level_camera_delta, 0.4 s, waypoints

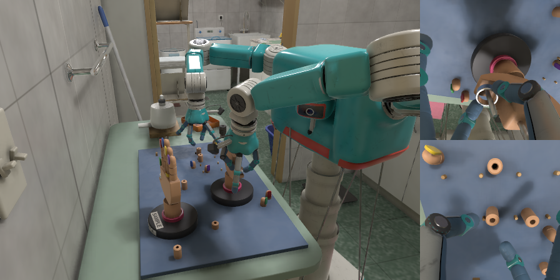R -52 454 1006, 0 100 0, -56 0 -83, 35, tips 0 -24 123, 96 0 109, 0 24 123, -92 0 112. L 67 390 689, -6 96 26, -99 -10 14, 20, tips 0 13 123, 79 0 120, 0 -21 123, -85 0 117. Base. Camera 526, -1 41 91, 100 1 0

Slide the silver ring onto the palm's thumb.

R500500500500500500501t500499500i500500500m500500500r497500497 L500508502500500500499t500501500i500500500m500499500r498500499 B500500500
